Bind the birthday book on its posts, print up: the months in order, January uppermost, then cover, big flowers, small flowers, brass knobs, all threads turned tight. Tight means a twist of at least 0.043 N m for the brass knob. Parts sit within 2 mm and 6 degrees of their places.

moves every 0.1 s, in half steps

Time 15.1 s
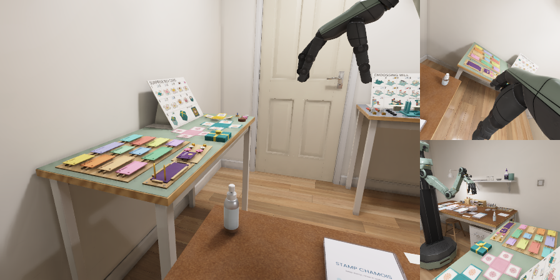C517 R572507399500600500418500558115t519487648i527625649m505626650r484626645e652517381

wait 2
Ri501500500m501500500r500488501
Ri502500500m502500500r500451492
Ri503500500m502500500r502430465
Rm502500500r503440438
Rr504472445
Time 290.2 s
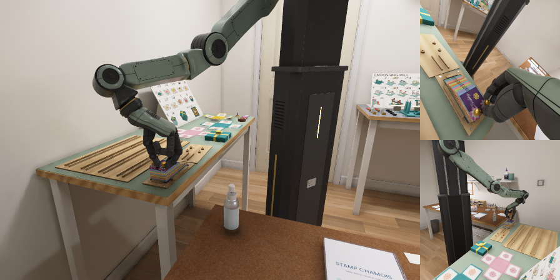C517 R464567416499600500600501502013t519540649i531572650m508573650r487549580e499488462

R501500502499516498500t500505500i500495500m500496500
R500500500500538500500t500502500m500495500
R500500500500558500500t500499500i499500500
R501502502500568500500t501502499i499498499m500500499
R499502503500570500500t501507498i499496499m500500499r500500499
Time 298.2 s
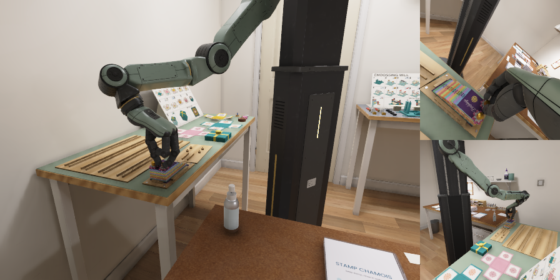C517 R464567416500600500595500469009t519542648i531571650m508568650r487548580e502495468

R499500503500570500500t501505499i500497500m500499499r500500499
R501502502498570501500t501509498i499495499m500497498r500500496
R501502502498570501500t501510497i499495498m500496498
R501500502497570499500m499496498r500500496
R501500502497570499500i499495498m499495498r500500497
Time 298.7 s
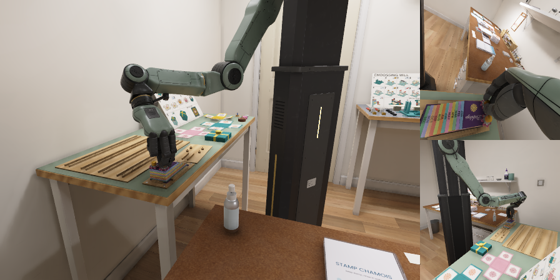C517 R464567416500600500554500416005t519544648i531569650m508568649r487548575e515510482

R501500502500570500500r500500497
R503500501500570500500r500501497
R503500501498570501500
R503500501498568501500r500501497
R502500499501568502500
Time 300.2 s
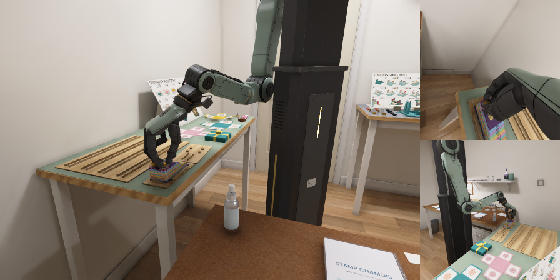C517 R465567416500600500404500470004t519544648i531569650m508567649r487551568e548523495

R501502497500562500500
R501500497500566500500
R499500498502570499500
R499500498502570499500
R499500498500570500500
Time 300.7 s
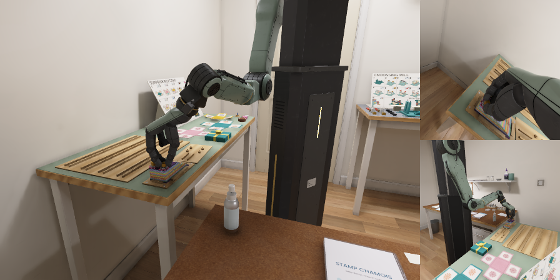C517 R465567416499600499406500534004t519544648i531569649m507567649r487551568e543520483

R499500498500568500500
R500500500502550499500
R500500500502522499500
hold
Rt502505498i499496499m500499499
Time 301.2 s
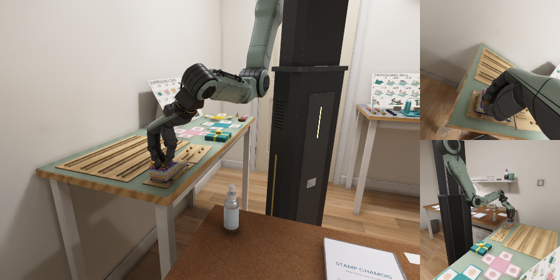C517 R465567416499600500420499560004t519544648i531569649m507567649r487551568e538515474

Rt502505499
Rt501503500i500498500m500499500
R500502500499498498500t500501500i500500499m500500501
R500502500499492498500t500500499i500501499
R500500500500486500500i500501500m500501500
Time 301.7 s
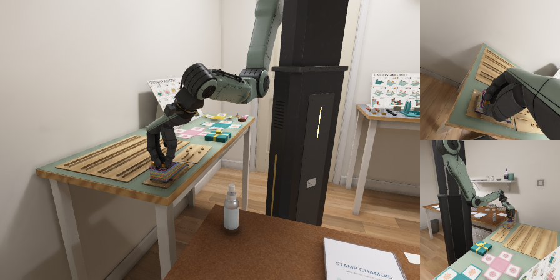C517 R465567416500600500418500557007t519542648i531570649m507567650r487551568e538516474

R500498500500468500500t500499499i500501500m500502499
R500494500500446500500t500499500i500502500m500503499
R499488503500434500500t500498500i500502500m500503500
R501488504500432500500
R501492502500432500500t500498501m500503501r500498505
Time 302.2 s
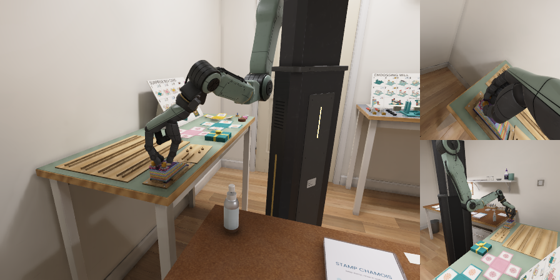C517 R465565416500600500401500512011t519541648i531572649m507570649r487551568e544521486

R500496500498434501500r500497508
R498500501498436501500i500501500m501502500r500497508
R499502503498438501500t501499500r500499507
R499500503498440501500
R501500502500442500500m500501500
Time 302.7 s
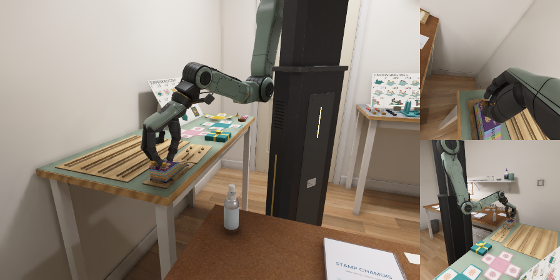C517 R465564416499600500415499448015t519539648i531573649m508573649r487548579e548523496

R500500500500442500500r500500501
R498500501499442498500
R498500501499440498500r500500501
R498502501500438500500
R498500501500438500500
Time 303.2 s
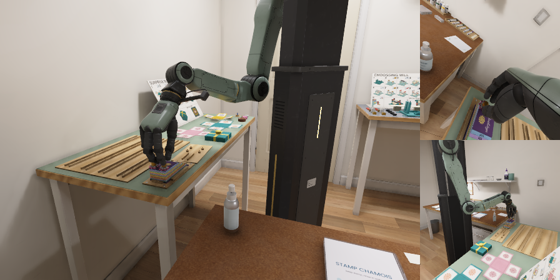C517 R465565416499600500457500409015t519539648i531573649m508574650r487548580e543522496

R498500501500438500500
R498500501502434499500
R498500501502432499500
R497500499501432497500
R497500499501430497500
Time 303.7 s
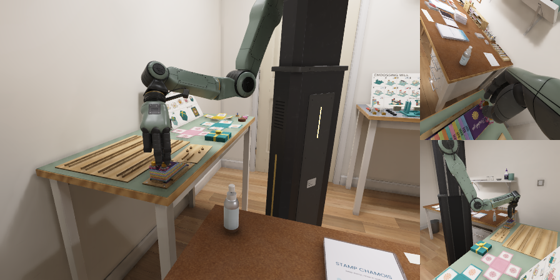C517 R464565416500600500520500402015t519539648i531573649m508574650r487548580e528518490

R500500500500430500500
R500500500502430499500
R500498500502430499500
R499498498502432499500
R499500498503432501500
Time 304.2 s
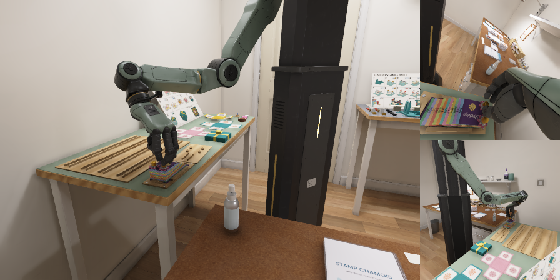C517 R464565416500600499577500436015t519539648i531573649m508574650r487548580e511507479

R499500498501430502500
R501504497500430500500
R502508499502432499500
R500510500503432501500
R499508498501442502500
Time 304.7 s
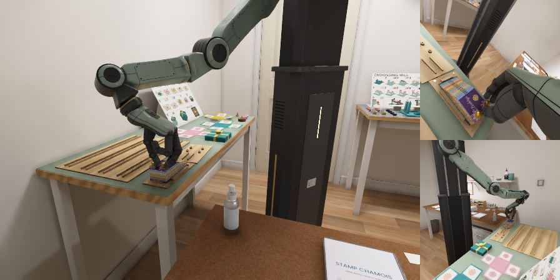C517 R464567416500600500600500491015t519539648i531573649m508574650r487548580e500491464

R502504499500470500500
R501500502500492500500
hold
hold
R501500497500504500500t500502500i500499500m500498500
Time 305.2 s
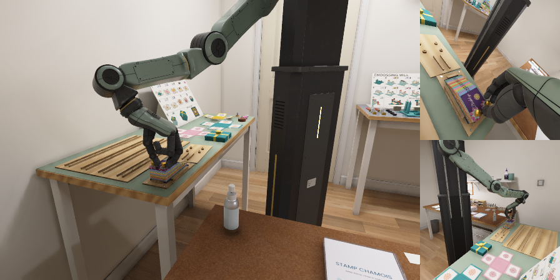C517 R464567416500600500600500505015t519539648i531573649m508574650r487548580e499487461

R499500496500506500500t500504500i500497500m500495500
R499500498500510500500
R500500500500518500500t500504500i500496500m500495500
R501500502500538500500t500503500i500496500m500495500
R499500503500558500500t500499500i500501500m500495500
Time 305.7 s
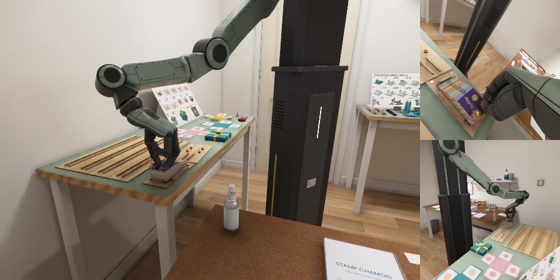C517 R464567416500600500599500487007t519542649i531570650m508567650r487548580e500491465

R499502503500568500500t500501500i499500500m500499500
R499502503500570500500t501505498i499498499m500499498r500500499
R499500503498570501500t501509498i499495499m500497498r500500496
R502500503498570501500t502510497m499496498
R502500503497570499500r500500496
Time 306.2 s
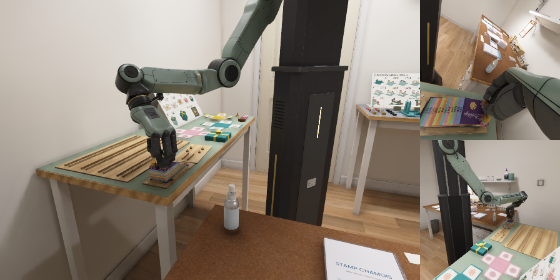C517 R464567416500600500565501424005t519544648i531570650m508566650r487548576e512507479

R501502502497570499500t502509497i499495498m499495498r500500497
R503502501500570500500i499494498r500500497
R503500501500570500500m500497499r500500497
R502500499498570501500r500501497
R502500499498570501500
